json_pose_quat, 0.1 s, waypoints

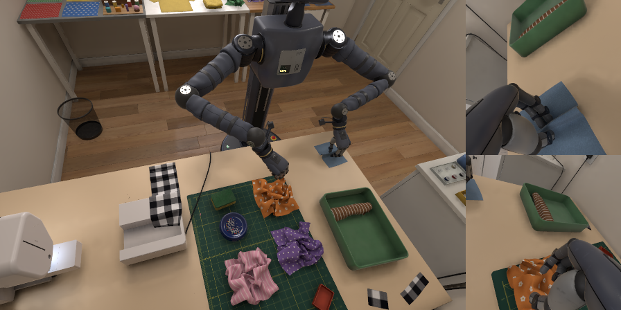R 535 -191 863, -3 12 -99, 73 68 6, 18, tips 15 23 124, 15 70 125, 7 43 74, -10 40 66, -22 40 60. L 448 185 765, 0 0 -100, -100 -8 0, 8, tips 15 -35 125, 24 -58 125, 6 -58 125, -10 -40 66, -21 -39 60. Base. Camera 954 -574 1677, -54 23 -81, 28 96 8
{"right": {"position": [0.535, -0.191, 0.863], "rotation": [0.039, -0.394, -0.917, -0.050], "gripper": 0.018, "thumb": [0.015, 0.023, 0.124], "index": [0.015, 0.070, 0.125], "middle": [0.007, 0.043, 0.074], "ring": [-0.010, 0.040, 0.066], "little": [-0.022, 0.040, 0.060]}, "left": {"position": [0.448, 0.185, 0.765], "rotation": [0.000, 0.736, -0.677, -0.002], "gripper": 0.008, "thumb": [0.015, -0.035, 0.125], "index": [0.024, -0.058, 0.125], "middle": [0.006, -0.058, 0.125], "ring": [-0.010, -0.040, 0.066], "little": [-0.021, -0.039, 0.060]}, "base": [0.000, 0.000, 0.000]}

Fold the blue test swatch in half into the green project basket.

{"right": {"position": [0.536, -0.190, 0.864], "rotation": [0.039, -0.398, -0.915, -0.050], "thumb": [0.015, 0.022, 0.124], "index": [0.015, 0.071, 0.125], "middle": [0.007, 0.044, 0.074], "little": [-0.021, 0.040, 0.060]}, "left": {"position": [0.447, 0.186, 0.761], "rotation": [-0.003, 0.739, -0.674, 0.001], "gripper": 0.000, "thumb": [0.015, -0.043, 0.125], "index": [0.024, -0.050, 0.125], "middle": [0.006, -0.050, 0.125], "ring": [-0.010, -0.040, 0.067]}, "base": [0.000, 0.000, 0.001]}
